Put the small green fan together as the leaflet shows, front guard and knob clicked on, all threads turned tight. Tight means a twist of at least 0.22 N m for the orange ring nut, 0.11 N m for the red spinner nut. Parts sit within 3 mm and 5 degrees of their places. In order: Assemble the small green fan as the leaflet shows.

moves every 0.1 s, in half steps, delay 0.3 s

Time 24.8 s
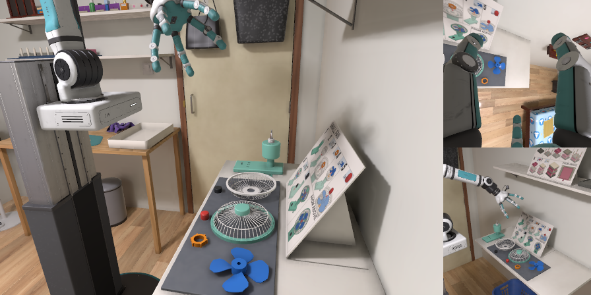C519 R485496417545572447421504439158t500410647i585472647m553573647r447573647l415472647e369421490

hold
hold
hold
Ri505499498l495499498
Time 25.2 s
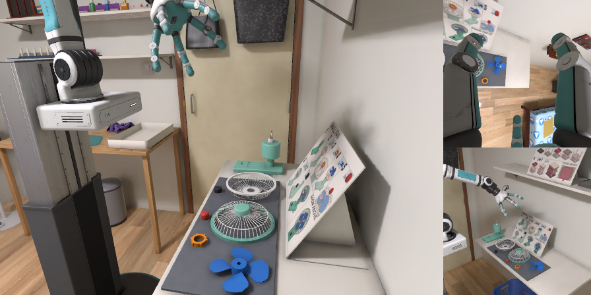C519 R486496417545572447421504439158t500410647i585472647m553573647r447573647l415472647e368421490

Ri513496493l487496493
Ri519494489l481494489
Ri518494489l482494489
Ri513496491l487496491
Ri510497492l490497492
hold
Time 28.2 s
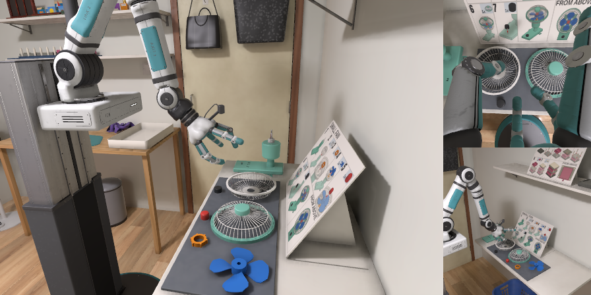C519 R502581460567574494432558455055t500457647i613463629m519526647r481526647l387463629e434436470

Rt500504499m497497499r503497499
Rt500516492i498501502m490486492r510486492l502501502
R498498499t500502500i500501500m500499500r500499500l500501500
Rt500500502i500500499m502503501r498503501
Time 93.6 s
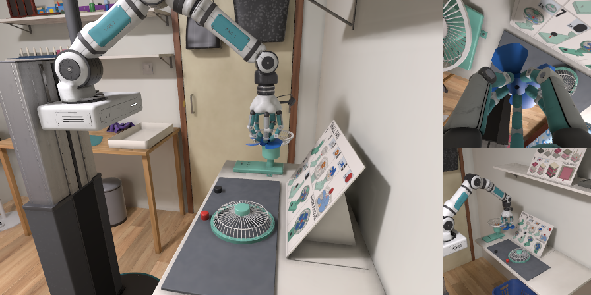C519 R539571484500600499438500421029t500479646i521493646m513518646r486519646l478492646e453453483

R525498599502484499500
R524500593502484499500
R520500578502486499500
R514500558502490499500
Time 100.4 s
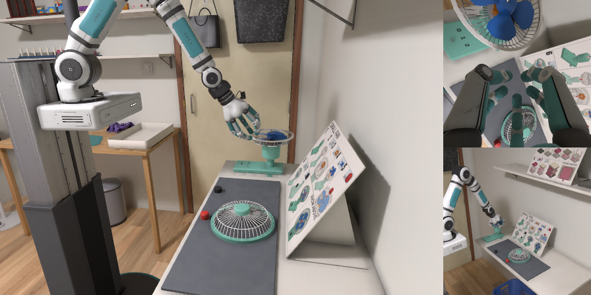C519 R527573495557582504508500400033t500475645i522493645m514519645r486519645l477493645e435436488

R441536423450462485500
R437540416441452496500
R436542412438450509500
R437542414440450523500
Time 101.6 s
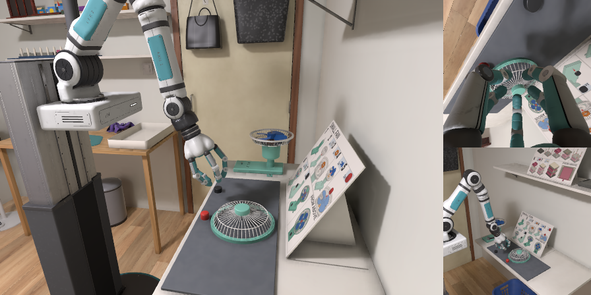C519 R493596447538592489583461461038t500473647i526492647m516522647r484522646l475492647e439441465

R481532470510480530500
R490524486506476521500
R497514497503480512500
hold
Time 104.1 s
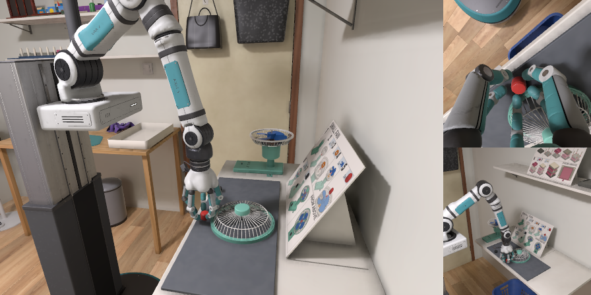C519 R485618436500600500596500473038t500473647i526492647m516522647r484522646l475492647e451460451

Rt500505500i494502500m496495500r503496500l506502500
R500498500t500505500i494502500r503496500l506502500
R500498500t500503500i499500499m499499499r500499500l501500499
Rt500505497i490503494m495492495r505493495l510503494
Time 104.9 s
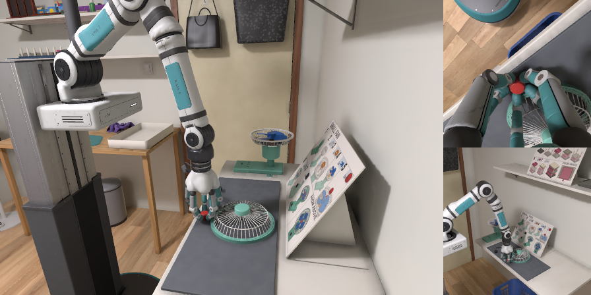C519 R486618435500600500596500473024t500481647i519494647m512517647r488517647l481494647e452461451

hold
hold
R498492501
R498482501
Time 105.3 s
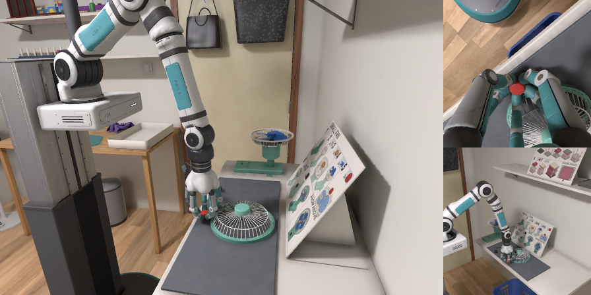C519 R486618435500600500596500473021t500482646i517494646m511515646r488515646l482495647e452461451

R498470499
R498458501500498500500
R502446508500490500500
R511438516500482500500
R521438531500466500500i479508487r514485488
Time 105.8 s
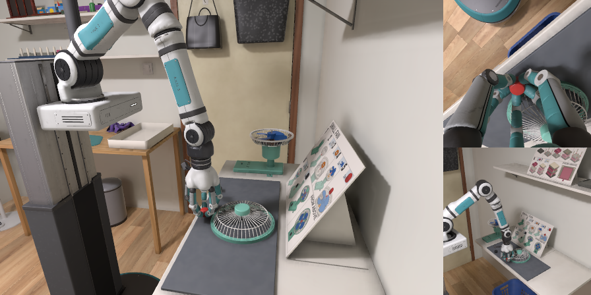C519 R486615435500600500596500473021t500482646i517494646m511515646r488515646l482495647e450458452

R532442547500448500500
R545448564500428500500
R555452578500414500500
R562456589500404500500
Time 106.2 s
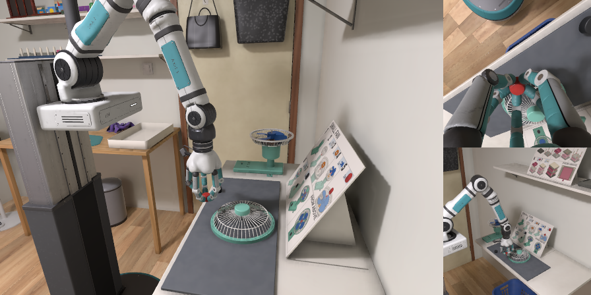C519 R488602439500600500599500488021t500482646i517494646m511515646r488515646l482495647e445449457

R566458594500398500500
R567458593500396500500
R566458594502398499500
R566460594502400499500
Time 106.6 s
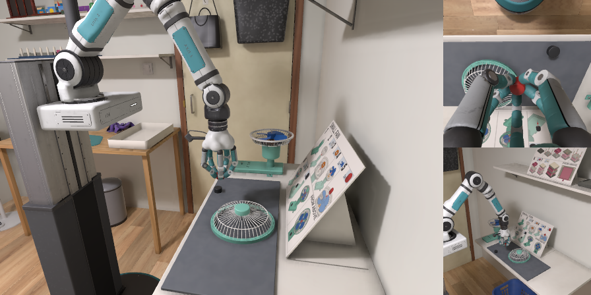C519 R500592456500600500587500549021t500482646i518494646m511515646r488515646l482495647e444445469

R566460594502400499500
R566460594500400500500
R566462594500402500500
R565466592502404499500i480507488m489483489r515486489l522506487
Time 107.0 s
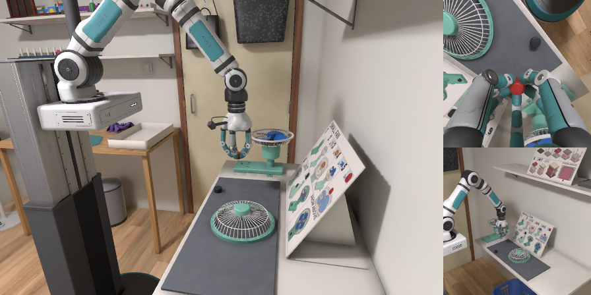C519 R515583477500600500527500596021t500483646i518494646m511515646r488515646l482495647e446445480

R562472589502406499500
R561478587502406499500
R559484585502408499500
R555492578502414499500
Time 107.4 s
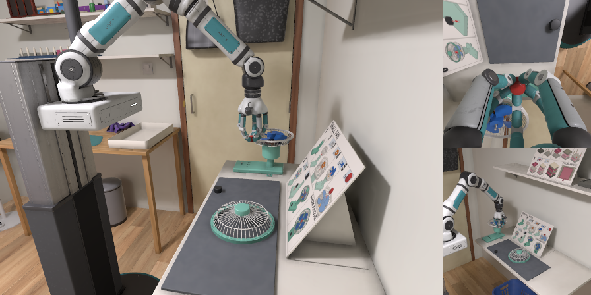C519 R531575498500600500454500589021t500483646i518494646m511515646r488515646l483495647e450450490

R548498570501422498500i480508488m487484488l522505487
R540500555501436498500
R528500542500452500500
R518500526500468500500
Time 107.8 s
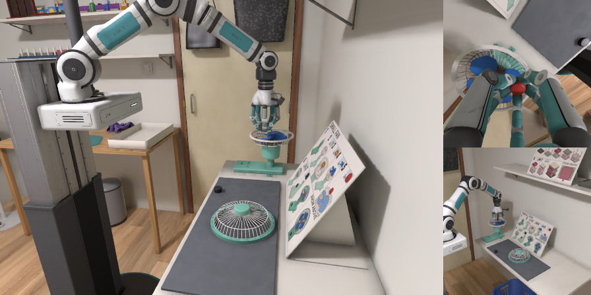C519 R544572517499600500408499539021t500483646i518494646m512515646r489516646l483495646e457460498

R508500514501482498500
R502500506501492498500
hold
hold
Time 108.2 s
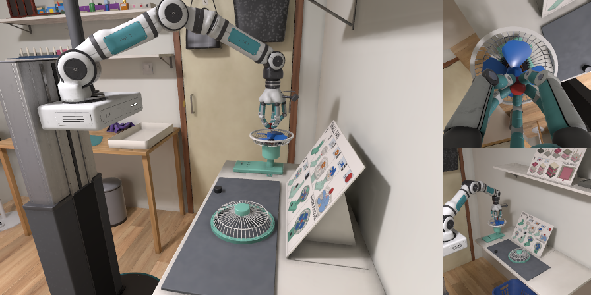C519 R551572528499600500400499501021t500483646i518494646m512515646r489516646l483495646e461469503

hold
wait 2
R496496495
hold
hold
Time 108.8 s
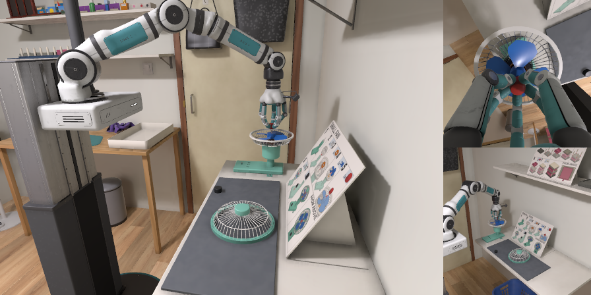C519 R552573529500600500400500498021t500483646i518494646m512515646r489516646l483495646e461470504

hold
R498498499
R498502501
R496504501
R496506501
R498506499
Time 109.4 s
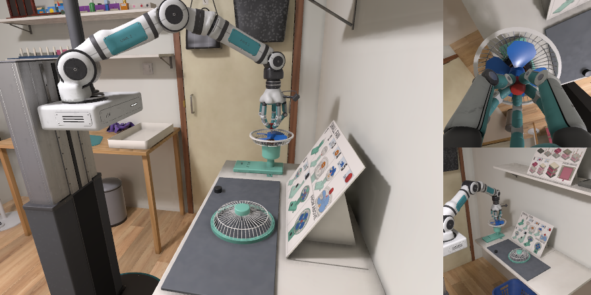C519 R552573528500600500400500498021t500483646i518494646m512515646r489516646l483495646e461470503

R497508497
R497508497
R498506499
R498506499
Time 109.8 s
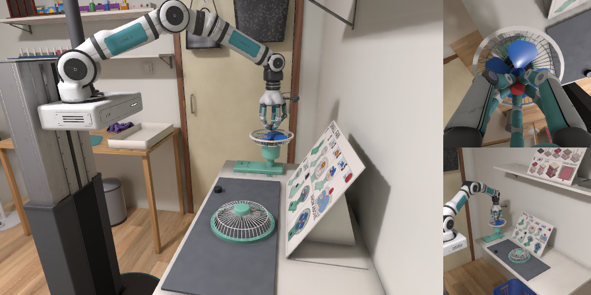C519 R552574529500600500400500498021t500483646i518494646m512515646r489516646l483495646e461471504

R498506499
R498506499i480509488r514485488l522504487
R498498499
hold
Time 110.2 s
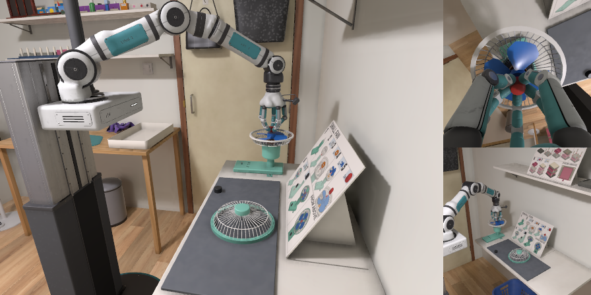C519 R552577529500600500400500498021t500483646i518494647m512516646r489516646l483495646e462472504

hold
hold
hold
hold
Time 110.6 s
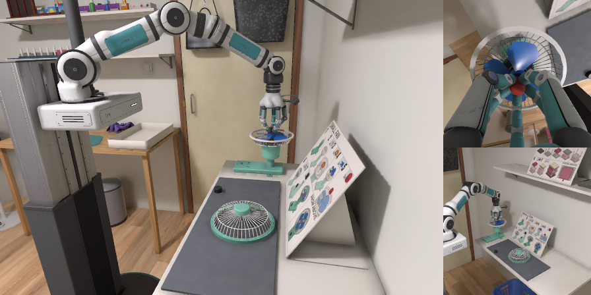C519 R552577529500600500400500498021t500483646i518495647m512516646r489516646l483495646e462472504

R497498497500544500500t500515491i476510484m484480485r516482485l525505484
R497498497500586500500t500522486i468512476m480473477r521475477l533508476
R497498497500600500500t500522485i467512475m479473476r521475476l533508475
R497496497502602499500
R497496497502602499500
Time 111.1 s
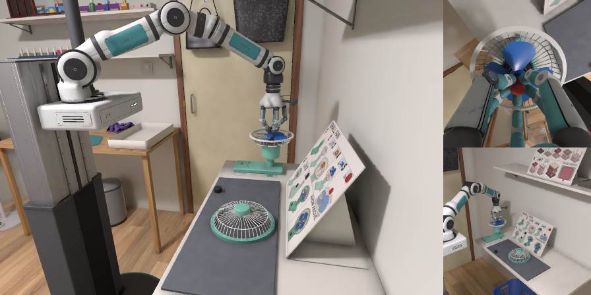C519 R552577528500600500402500520021t500483646i518495646m511516646r489516646l483494646e462472504

R497496497500602500500
R495496497500602500500
R495496497500602500500
R495496497500602500500
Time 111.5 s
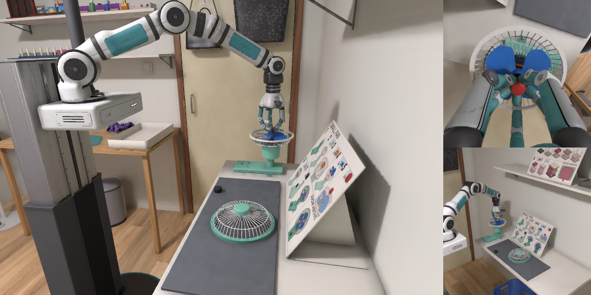C519 R552577528500600500444500583020t500484645i517494646m511516646r489515646l483495646e462471504

R495496497500602500500
R495496497500602500500
R495496497500602500500
R495496497499602498500
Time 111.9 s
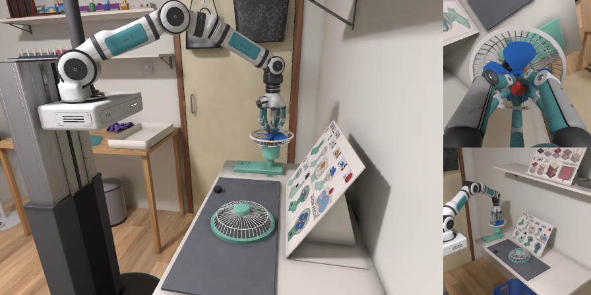C519 R552577528500600500518500598020t500484645i517494646m511516646r489515646l483495646e462471504

R495496497499602498500
R496496499500602500500
R496496499500602500500m480472475r522476476l533509476
R496496499500602500500
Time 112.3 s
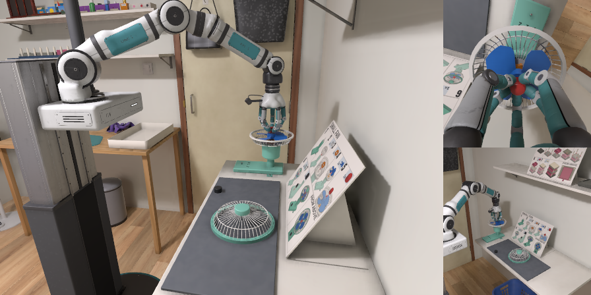C519 R551577528500600500582500558020t500484645i517494646m511516646r489515646l483495646e461471504

R496496499500602500500
R496496499500602500500
R496496499500602500500
R496496499500602500500
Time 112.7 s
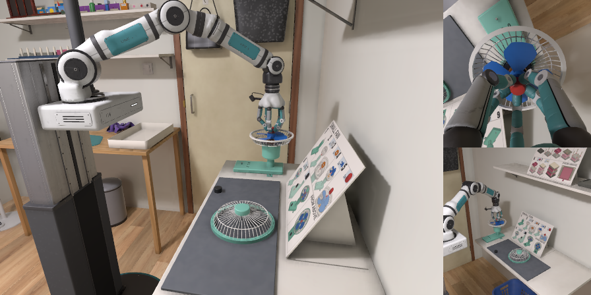C519 R551577528500600500599500484020t500484645i517494646m511516646r489515646l483495646e461471504

R498496499500602500500
R498496499500602500500t500521486i468514475l532508476
R498496499500602500500
R498496499500602500500
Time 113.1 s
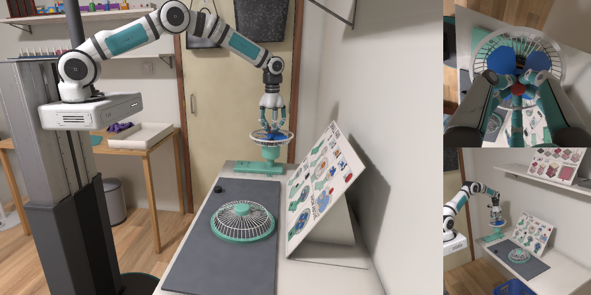C519 R551577529500600500559500420020t500484645i517494646m512515646r489515646l484495646e462471504

R498496499500602500500
R498496499500602500500
R498496499500602500500
R497496497500602500500
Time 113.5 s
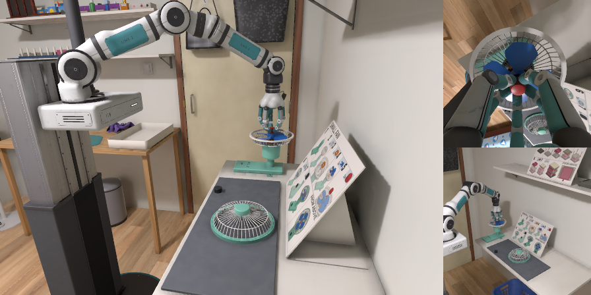C519 R552577529500600500486500401020t500484645i517494646m511515646r489515646l483495646e462471504

R497496497500592500500t500515491i477510485m485479484r517482485l524506485
R497496497500554500500t500505498i493503497m495493497r505494497l508502497
Rt500499500i500500501m500501500r500501500l500500501
Ri500500499l500500499
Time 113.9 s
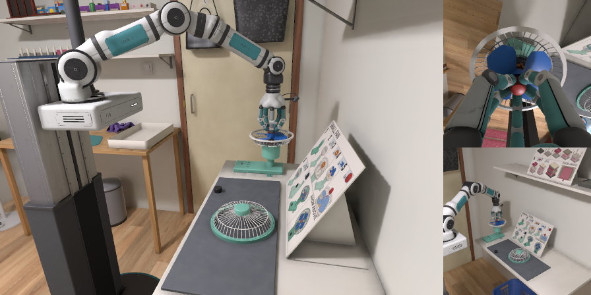C519 R552577529500600500421500438020t500484645i517494646m511515646r489515646l483495646e462472504

R497498497500488500500t500500499i500500499m500501499r500500499l500500499
R495498497500450500500t500500499i500500499m500500499r500500499l500500499
R495496497500414500500t500498499i502499499m502502499r499502499l498499499
R495496497500400500500t500495500i506498500m503504500r497505500l494498499
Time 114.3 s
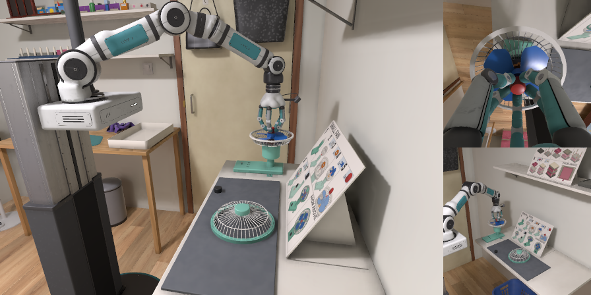C519 R552577529500600500414500450025t500481646i520493647m513517647r488517646l481494647e462472504

R497496497500398500500t500494500r497505500l493498499
R497496497500398500500i503499501r498503501l495498501
R498498499500398500500t500498501i501500500l498499501
R498498499502398499500r500500501
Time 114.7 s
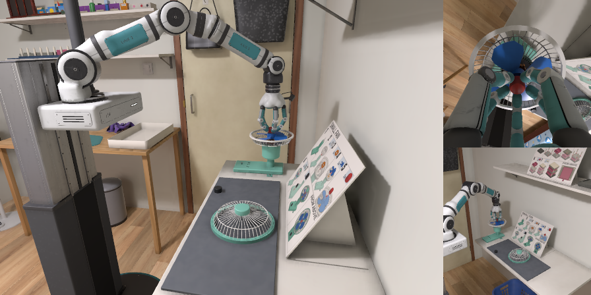C519 R552577528500600499460499408031t500477646i523492646m514520646r486520646l478493646e462471504

R498498499500398500500
R497496497500400500500
R498498499500400500500
R497498497500398500500
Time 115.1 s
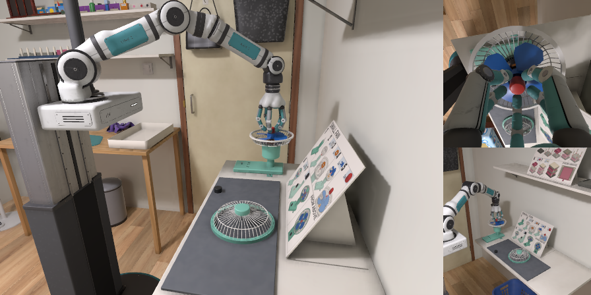C519 R552577528500600500535500407037t500474647i525492647m516521646r484522647l475492647e462471504

R496498499500398500500
R498496499500398500500
R498498499500398500500
R497498497500398500500
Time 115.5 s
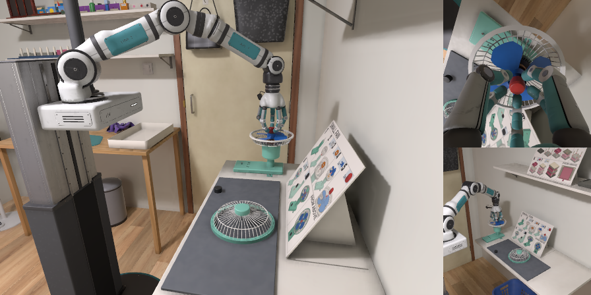C519 R552577528500600500591500458037t500474647i525492647m516521646r485521647l475492647e462471504

R497498497500398500500
R497498497500398500500
R496498499500398500500
R496498499500398500500
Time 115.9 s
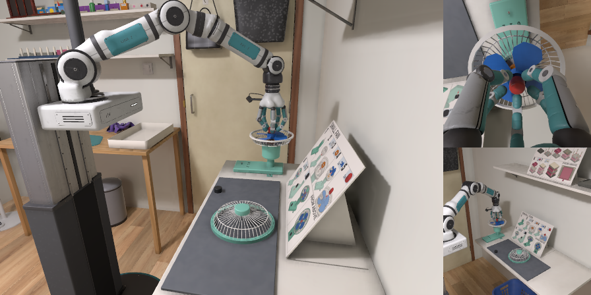C519 R552577528501600500594500533037t500474647i525492647m516521646r485521647l475492647e462471504

R498496499500398500500
R498496499500400500500
R498498499500400500500
R497498497500398500500
